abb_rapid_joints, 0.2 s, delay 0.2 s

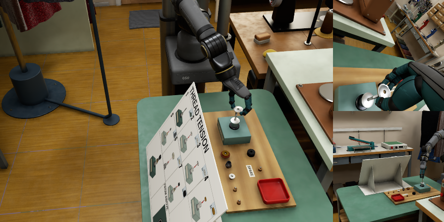R joints 59 33 71 107 -17 30 -27, 515 70 133, 0 0 -100, 77 63 0, 24, tips 13 22 104, 20 57 105, 6 58 105. Torso joints 492. Base. Camera 1277 -230 840, -74 7 -67, 11 99 -2
MoveAbsJ [58.8,33.3,70.8,107.4,-17.4,29.8,-26.9], vmax, fine, tool0;
g_MoveTo 23.6;
Set_thumb [12.9,21.6,104.3];
Set_index [20.4,57.5,105.2];
Set_middle [5.7,58.0,104.9];
Set_torso [492.1];
Set_base [0.0,0.0,0.0];

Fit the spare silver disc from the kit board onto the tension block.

MoveAbsJ [59.9,33.1,71.5,108.3,-17.0,29.8,-27.3], vmax, fine, tool0;
g_MoveTo 9.5;
Set_thumb [12.8,25.4,104.3];
Set_index [19.4,55.5,105.2];
Set_middle [5.7,56.0,104.9];
Set_base [-0.1,0.0,0.0];
